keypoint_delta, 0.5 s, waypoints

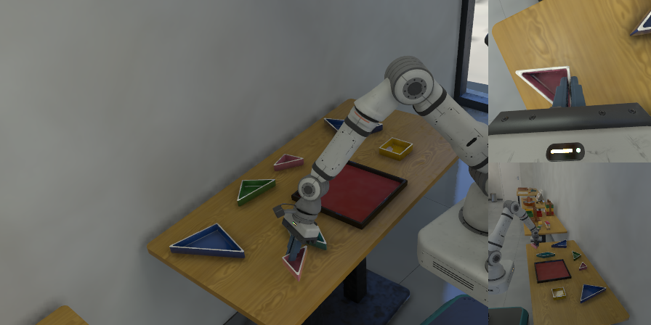R -10 1059 1121, -37 91 -19, -47 0 88, 5. Base. Camera 1127, -8 54 84, 99 14 0

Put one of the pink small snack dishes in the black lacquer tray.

R582458627524501481518501465 B500500500
